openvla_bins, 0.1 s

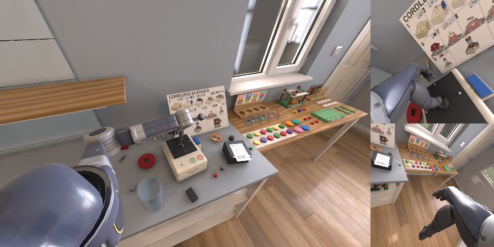R 506 206 246, 0 77 64, 48 -56 68, 96, tips 15 -12 123, 21 106 124, 4 106 125, -13 107 122, -28 104 102. L -42 76 748, 0 78 63, 42 57 -71, 52, tips 15 -13 124, 23 -80 126, 6 -80 126, -10 -41 56, -22 -41 51. Base. Head 28 39. Camera 657, 0 -77 -64

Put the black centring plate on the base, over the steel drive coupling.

128 128 128 128 128 128 255 128 128 128 128 128 128 128 128 128 128 128 128 128 128 128 128 124 124 128 128 128 169 128 128 128 128 128 128 128 128 128 128 126 130 128 128 130 128 128 128 128 128
